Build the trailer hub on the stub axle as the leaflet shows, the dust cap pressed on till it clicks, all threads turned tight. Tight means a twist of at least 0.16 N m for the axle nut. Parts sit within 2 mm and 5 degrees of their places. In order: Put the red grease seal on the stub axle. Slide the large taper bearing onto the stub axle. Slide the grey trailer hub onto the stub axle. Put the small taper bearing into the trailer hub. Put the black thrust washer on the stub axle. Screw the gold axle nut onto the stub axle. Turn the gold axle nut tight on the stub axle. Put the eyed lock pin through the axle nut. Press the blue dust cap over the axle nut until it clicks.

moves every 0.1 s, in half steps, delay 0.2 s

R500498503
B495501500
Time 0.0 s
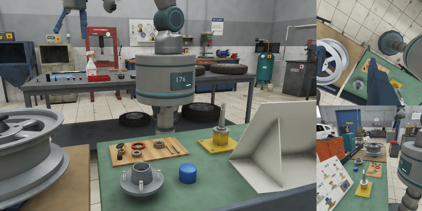C516 R418492487500600501585500553090e482373530

B482504500
B468508500
B459510500
B460510499
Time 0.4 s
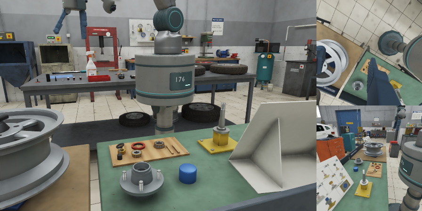C516 R416492493500600501585500553090e480373537

R503498500 B470508499
B485504500
hold
hold
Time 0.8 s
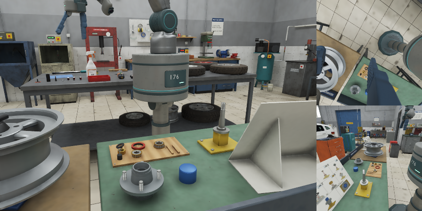C516 R412492508500600500585500553090e476373549

hold
hold
hold
hold
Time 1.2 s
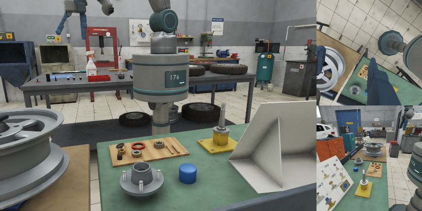C516 R412492506500600501585500553090e476373549

hold
hold
R500504503e498508499
R502516504e498518499
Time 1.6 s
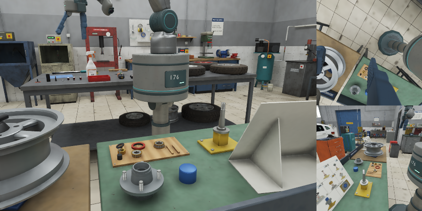C516 R412492506500600501585500553090e476373549

R503528502e498532499
R502540501e497542498
R502550501e494548495
R500550503e495546496
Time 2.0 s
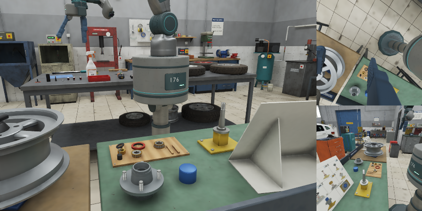C516 R412499506500600501585500553090e476379549

R500544503e497544498
R502540504e498542499
R503538502e498542499
R502538501e498542499
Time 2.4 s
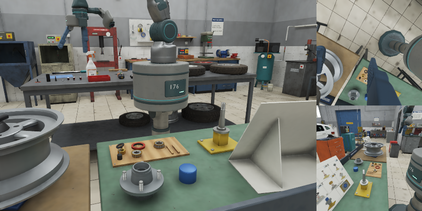C516 R412509506500600501585500553090e475389549

R502538501e498542499
R500538503e498542499
R500538503e498542499
R500538503e498542499
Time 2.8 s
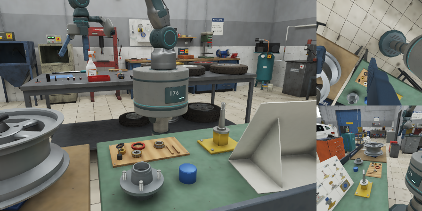C516 R412518506500600501585500553090e475398549

R502538501e498542499
R502530501e502540501
R502516501e503530502
hold
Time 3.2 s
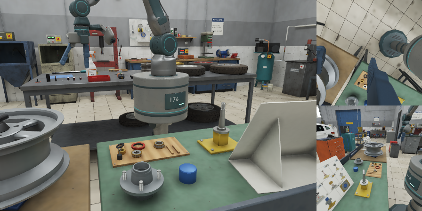C516 R412526506500600501585500553090e476406549

hold
hold
hold
hold
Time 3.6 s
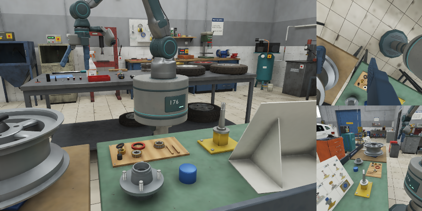C516 R412527506500600501585500553090e476408549

R516500492500496500474
R534504480500490500500
R557514462500478500500
R572526448501466498500
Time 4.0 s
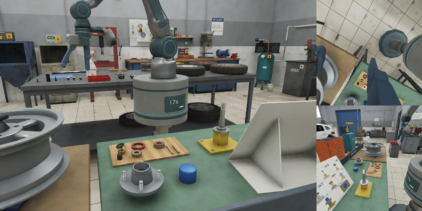C516 R415528504500600501583500556086e477408549

R583538439501452498500
R587544437502440497500
R585548440502432497500
R579550446502428497500
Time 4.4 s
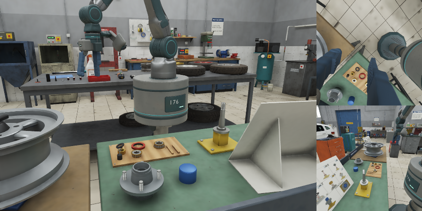C516 R432535491500600503559498581064e480409541

R573550449501426498500
R570552452501428498500
R566554454501428498500
R562558456501428498500
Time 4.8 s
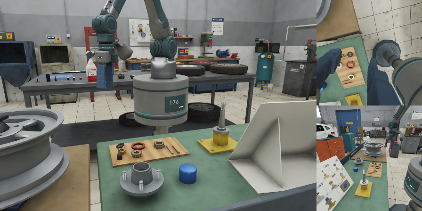C516 R448547479499600506509495599064e482412530

R563566457503428500500
R560574457503428500500
R556584459502432501500
R551592463502438501500
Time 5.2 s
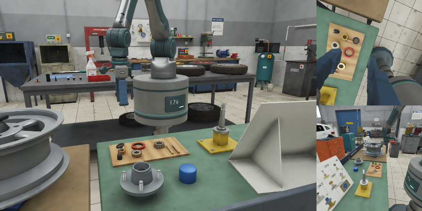C516 R461561469496600508456491589064e485420515

R540594472499450502500
R527588483499462502500
R513566492497476500500
R504544498498488499500
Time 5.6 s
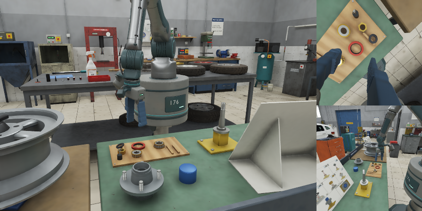C516 R470582462492599507425489565064e487433499

R502520501
hold
hold
hold
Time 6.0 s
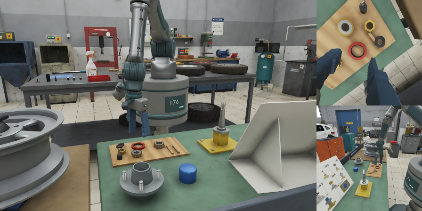C516 R470588461492599506422490561064e486437495

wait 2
R499496504
R501496506
R501496506
hold
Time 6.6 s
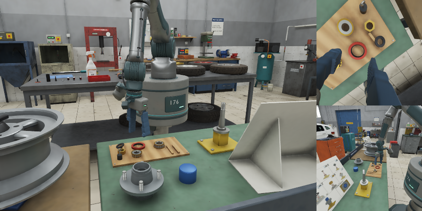C516 R470588461492600506422490561064e486437495

hold
R500510497
R497526493
R499542492
R499548494
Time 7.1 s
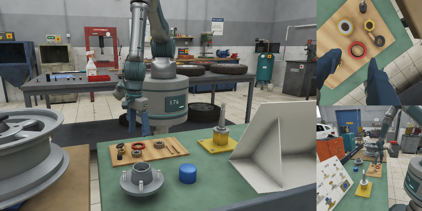C516 R470589461492600506422490561064e486439493

R500542500499498502500
R500532500
R503520500
R504512501
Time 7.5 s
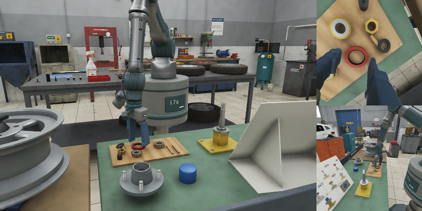C516 R470599460492599506421490561064e484447488

hold
R502500501
hold
hold
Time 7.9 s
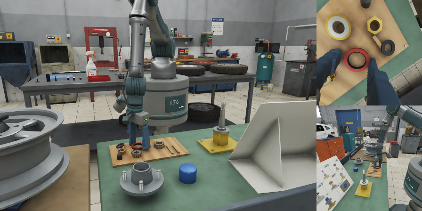C516 R470602459492599506421490561064e485449487

R500498503500500500490
R500498503500500500490
R500498503500500500490
R498500503500500500460
R499500502499500502490
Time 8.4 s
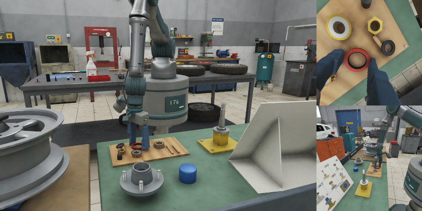C516 R471602459492600506421490561056e484449487

R500500503500500503490
R500500503502500501490
hold
hold
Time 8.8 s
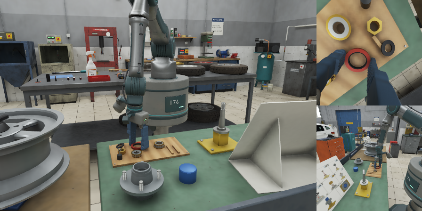C516 R470602459492600506421490561055e484449487

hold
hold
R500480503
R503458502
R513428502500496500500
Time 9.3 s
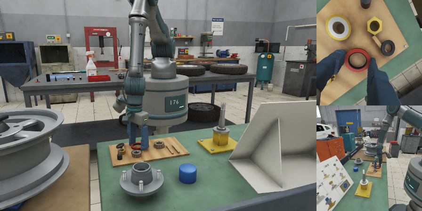C516 R470601459492600506421490561055e485448488

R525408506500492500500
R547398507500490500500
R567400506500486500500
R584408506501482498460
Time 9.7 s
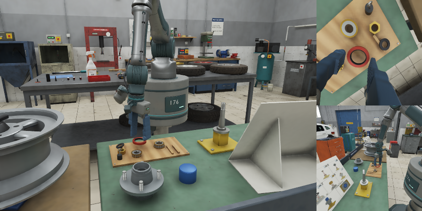C516 R474585459491599505419490558054e491433497

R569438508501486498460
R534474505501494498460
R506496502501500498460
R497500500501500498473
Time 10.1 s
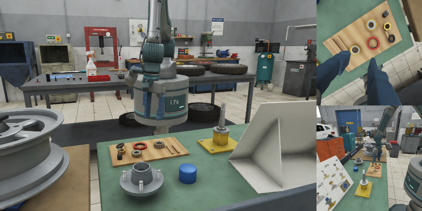C516 R489569461490599504413490549038e500424506

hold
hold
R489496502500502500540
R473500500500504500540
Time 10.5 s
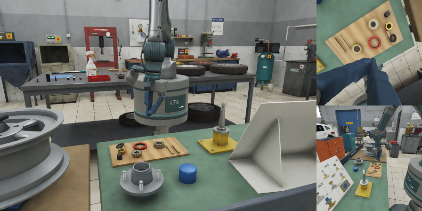C516 R488570460491599505413490549000e500424506

R453520500500510500540
R440542498500516500540
R440558498500520500526
R452564502499518502500
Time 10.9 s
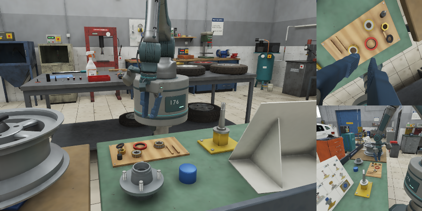C516 R481573460492599506416490553048e494428502

R472552502499512502500
R489534502499506502500
R498516503
hold
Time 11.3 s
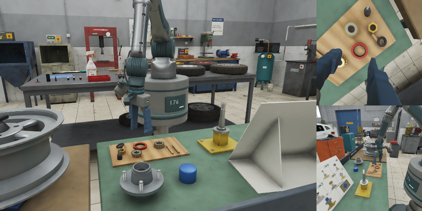C516 R472585459493599507423490562063e488437495

hold
hold
R499512502
R499528502
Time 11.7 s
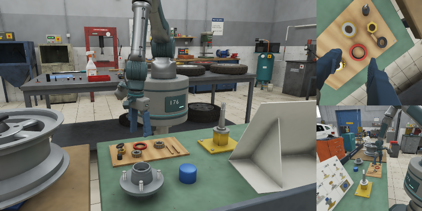C516 R472587460492599506423490563063e488437495

R499542502
R500550503
R500544503
R502534501
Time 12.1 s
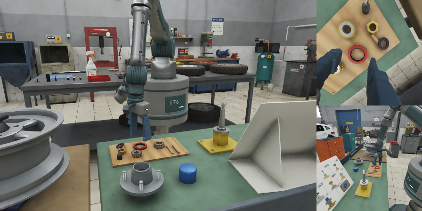C516 R472594459492599506423490563063e486444490

R504520501
R504512501
R502504501
hold
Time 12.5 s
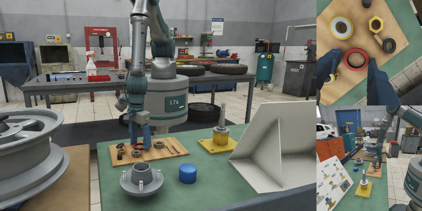C516 R472601459492599507423490563063e486449487

hold
R500498503500502500490
R500498503500502500490
R500498503500500500460
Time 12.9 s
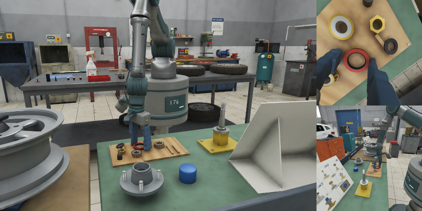C516 R472602459492600506423490563063e486449487

R500498503500500500460
R499500502499500502490
R500500503500500503490
R500500503502500501490
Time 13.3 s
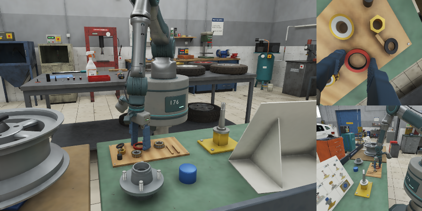C516 R472602459493600506423491563055e486448487

hold
hold
hold
hold
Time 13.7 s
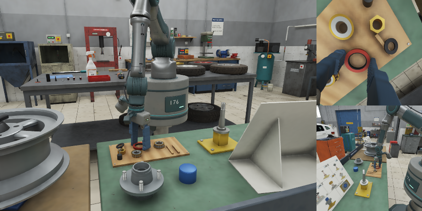C516 R472602459493600506423491563055e486449487

R500480503
R503458502
R512430501500496500500
R522410504500492500500
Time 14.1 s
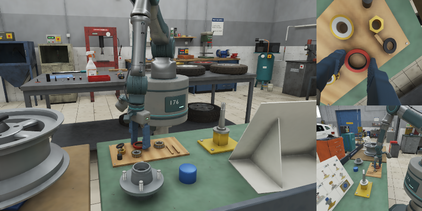C516 R472598459492599506423490563055e487445489

R544400504500488500500
R564400504500486500500
R583408505501482498500
R594418506501480498500
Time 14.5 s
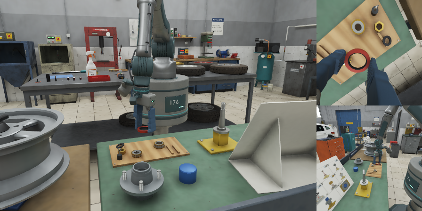C516 R481578459491599505418490557055e495430500

R601430507501480498500
R606438507501478498500
R611444506501476498500
R616450507501476498500
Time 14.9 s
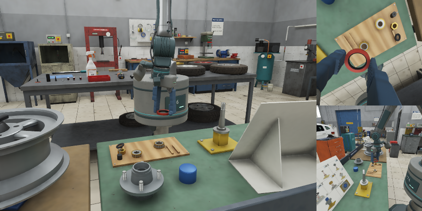C516 R502562460490599504411489543055e508420511

R619458507501478498500
R620464508500480497500
R623468507500482497500
R622474509501482498500
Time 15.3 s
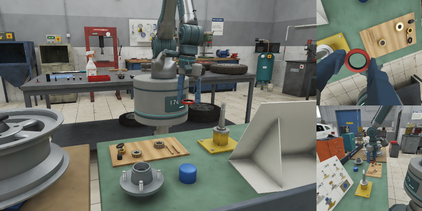C516 R527553461489599502405489528055e520416518

R615482509501486498500
R601490507501490496500
R574500504501494496500
R546506504
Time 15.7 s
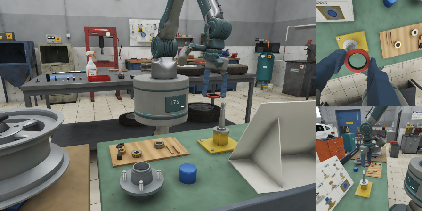C516 R551549462489599501402489518055e530417521

R523504502
hold
R499498502500498500500
hold
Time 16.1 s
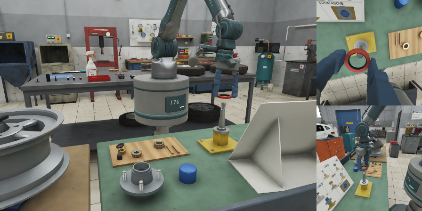C516 R558550462490599502402490517055e533418520

hold
hold
hold
R497512498
R495526494
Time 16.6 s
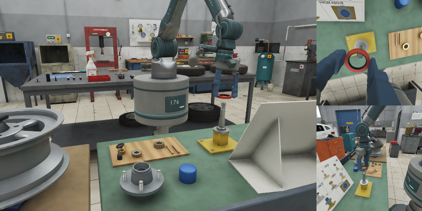C516 R557550462490599502402490516055e534418520

R495530494
R497526500
R498526503
R498534503
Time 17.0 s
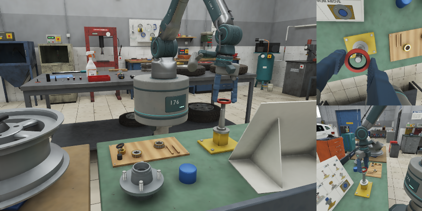C516 R557556461490599502402490516055e535421516

R499550502
R499564502
R499570502
R499568502
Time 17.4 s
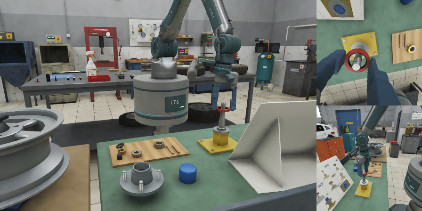C516 R557567461490599502402489516055e538427510

R499556502
R499544502
R500528503
R499516504
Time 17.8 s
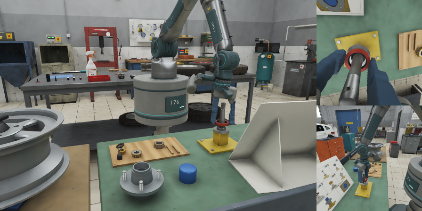C516 R557580461490599502402490516055e542434503

R499506502
hold
hold
hold
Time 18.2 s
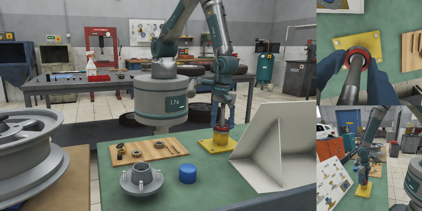C516 R557583461490599502402490516055e542436502

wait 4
R497498500500502500510
R497498500500502500509
hold
hold
hold
